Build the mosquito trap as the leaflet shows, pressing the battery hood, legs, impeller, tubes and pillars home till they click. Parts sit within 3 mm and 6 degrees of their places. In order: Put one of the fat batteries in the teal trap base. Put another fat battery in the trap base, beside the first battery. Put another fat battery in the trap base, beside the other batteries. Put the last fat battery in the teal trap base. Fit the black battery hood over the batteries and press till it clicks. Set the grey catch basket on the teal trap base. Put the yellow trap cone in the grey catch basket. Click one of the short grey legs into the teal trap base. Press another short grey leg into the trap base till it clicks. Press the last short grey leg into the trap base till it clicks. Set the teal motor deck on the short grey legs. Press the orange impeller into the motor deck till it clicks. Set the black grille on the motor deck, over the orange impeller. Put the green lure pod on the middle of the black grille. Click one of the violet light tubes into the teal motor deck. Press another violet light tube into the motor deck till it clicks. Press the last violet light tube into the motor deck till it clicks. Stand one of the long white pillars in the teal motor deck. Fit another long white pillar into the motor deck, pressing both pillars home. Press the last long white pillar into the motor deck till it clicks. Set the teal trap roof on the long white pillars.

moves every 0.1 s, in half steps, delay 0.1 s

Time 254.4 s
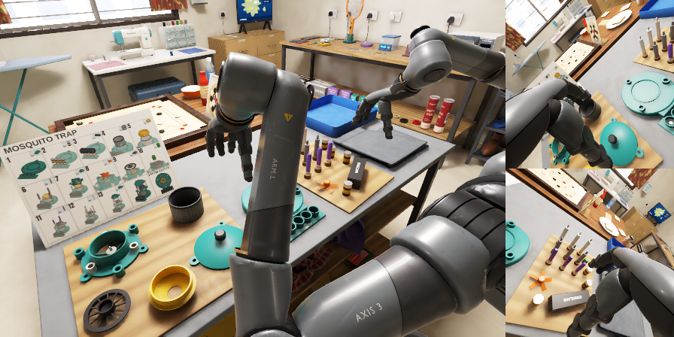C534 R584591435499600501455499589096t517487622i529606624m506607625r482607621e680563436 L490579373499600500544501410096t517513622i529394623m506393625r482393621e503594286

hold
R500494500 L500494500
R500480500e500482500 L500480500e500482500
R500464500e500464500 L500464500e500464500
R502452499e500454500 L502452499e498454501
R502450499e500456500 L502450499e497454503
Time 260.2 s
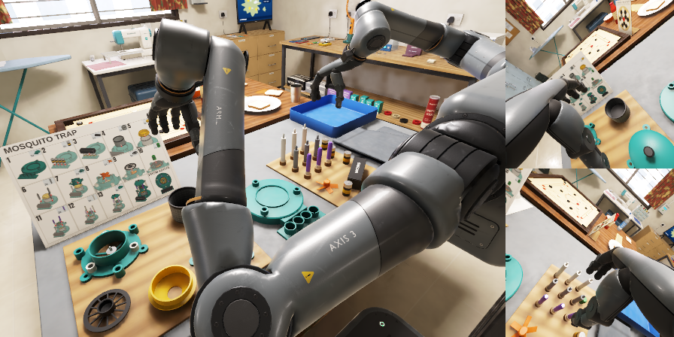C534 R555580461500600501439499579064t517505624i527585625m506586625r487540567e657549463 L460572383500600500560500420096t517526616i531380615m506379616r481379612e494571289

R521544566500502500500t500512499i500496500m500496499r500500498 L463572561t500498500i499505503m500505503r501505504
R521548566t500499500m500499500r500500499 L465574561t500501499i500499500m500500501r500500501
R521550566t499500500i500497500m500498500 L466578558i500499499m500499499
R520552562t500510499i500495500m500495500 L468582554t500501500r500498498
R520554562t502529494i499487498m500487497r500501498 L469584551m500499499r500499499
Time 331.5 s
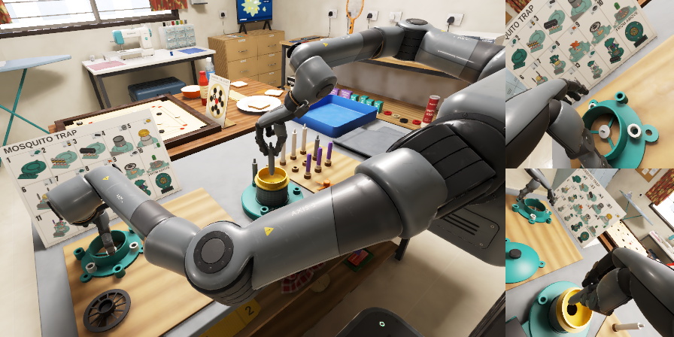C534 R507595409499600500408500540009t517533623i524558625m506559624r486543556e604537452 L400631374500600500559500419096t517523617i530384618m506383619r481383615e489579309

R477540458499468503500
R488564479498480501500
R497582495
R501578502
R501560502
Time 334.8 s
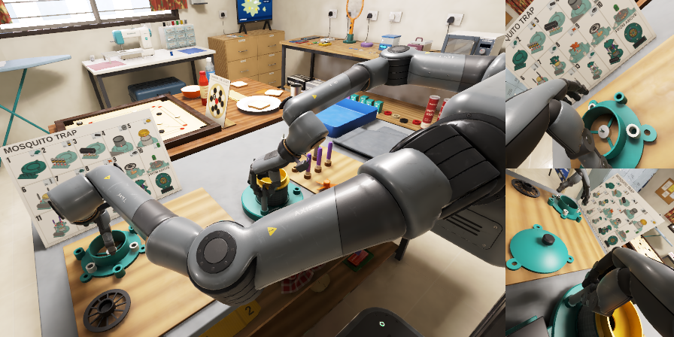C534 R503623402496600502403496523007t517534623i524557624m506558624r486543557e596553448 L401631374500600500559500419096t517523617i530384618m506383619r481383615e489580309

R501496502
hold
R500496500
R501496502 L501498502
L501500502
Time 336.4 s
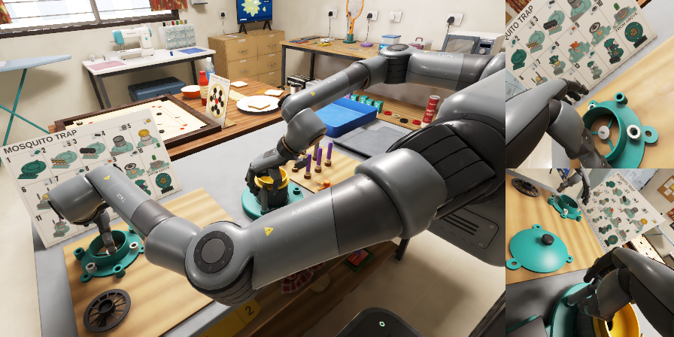C534 R503622402498600502403498523033t517522623i526571625m506571625r487542561e597551449 L400631375500600500559500419096t517523617i530384618m506383619r481383615e489580309

R502438504500504500500r500499504
R509440511500512500500r500499503
R521450534500522500500
R536460558500530500500
R548470574499534498500
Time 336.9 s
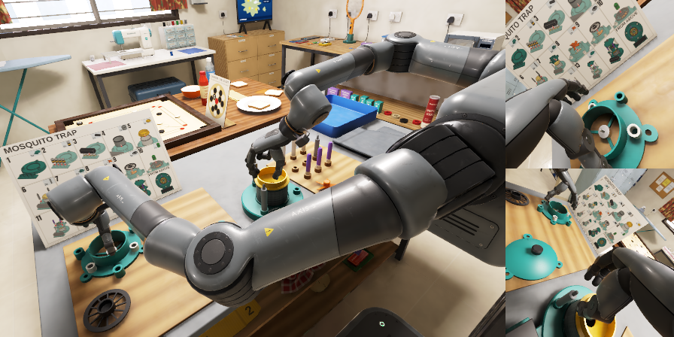C534 R505607405498600502405497532039t517519623i526574625m506574625r487541566e600543451 L400632374500600500559500419096t517523617i530384618m506383619r481383615e490580308

R554478585499536498500
R555486588499534498500
R555490588499534498500
R557494587500532500500
R557498587500532500500
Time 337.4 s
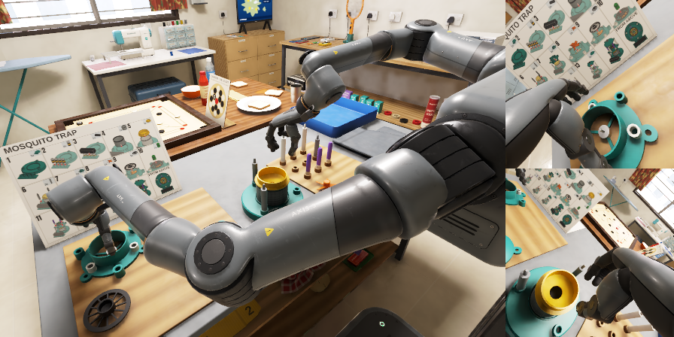C534 R521601430499600501422498563039t517519623i526574625m506574625r487540566e619538460 L400631374500600500559500419096t517523617i530384618m506383619r481383615e490580308

R555502588499532498500
R555502588499530498500
R555506588499530498500
R557508587500532500500
R557510587500532500500
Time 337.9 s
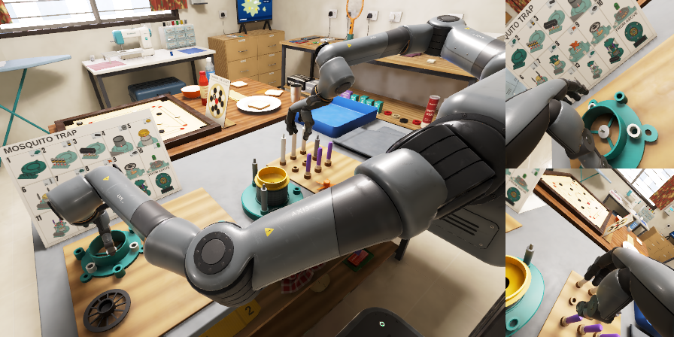C534 R536602454499600500444499583039t517519623i526574625m506574625r487540566e635537463 L400632374500600500559500419096t517523617i530384618m506383619r481383615e490580308

R555514586500532500500
R555520586499534498500
R554526585501534497500
R549534576502534499500
R540540565500532500500
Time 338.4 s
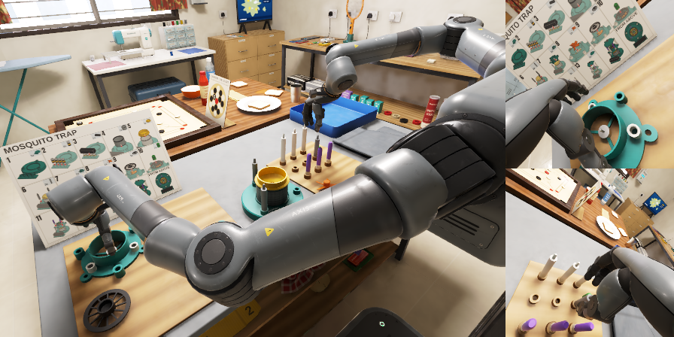C534 R549606475500600500469500595039t517519623i526574625m506574625r487540566e644539464 L400631374500600500559500419096t517523617i530384618m506383619r481383615e490580308

R527544540500524500500
R512540518500516500500
R503526505
hold
hold
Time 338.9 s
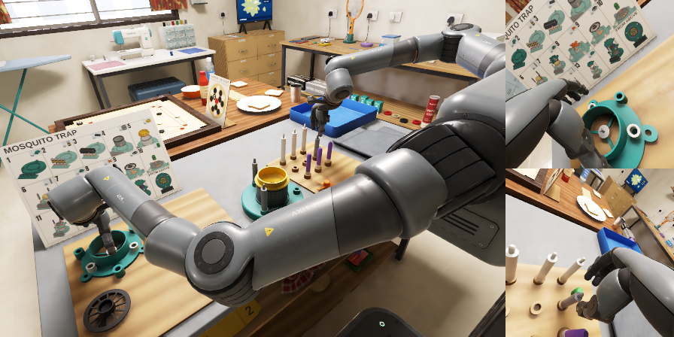C534 R556616485499600500488500599039t517519623i526574625m506574625r487540566e645543464 L400632374500600500559500419096t517523617i530384618m506383619r481383615e490580308

hold
hold
R499522498t500502501i500497500m500497500
R501544497503502501500t500504501i500495500m500495500
R502550499t500504500i500495500m500495500
R500542500t500505500i500495500m500495500
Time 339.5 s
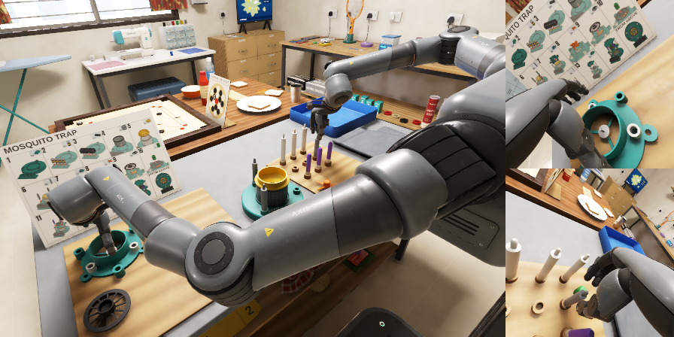C534 R555623485499600501489499599033t517521624i526571625m506571625r487540566e643546464 L400631374500600500559500419096t517523617i530384618m506383619r481383615e490580308

R502528499t500505500i500495500m500495500
R502514499i500495500m500495500
R500506500t500505500i500495500m500495500
R500502500t500505500i500495500m500495500
Rt500505500i500495500m500495500
